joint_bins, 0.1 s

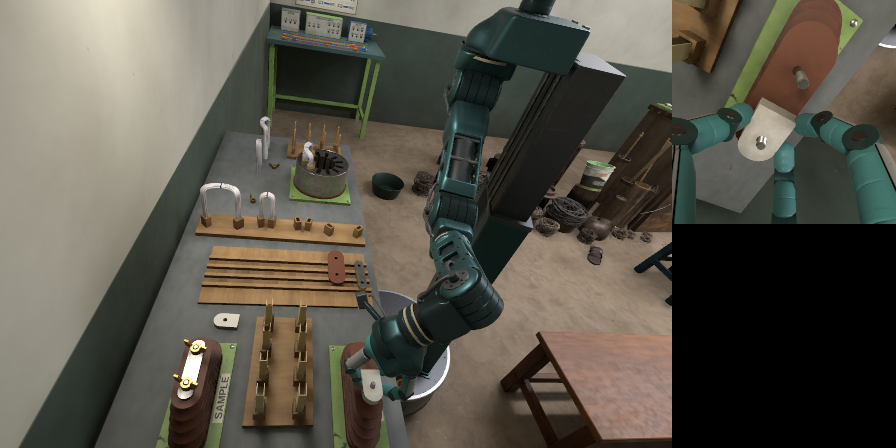R joints -94 55 54 -37 -93 -116, 102 586 131, 0 0 -100, -92 -40 0, 33, tips 0 -38 153, 16 9 153, -16 9 153. Torso joints 662. Base. Camera 176 898 699, 14 -76 -64, -94 -31 16

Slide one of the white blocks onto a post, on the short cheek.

128 128 127 128 129 129 30 128 128 128 128 128 128 128 128 128 128 128 128 128
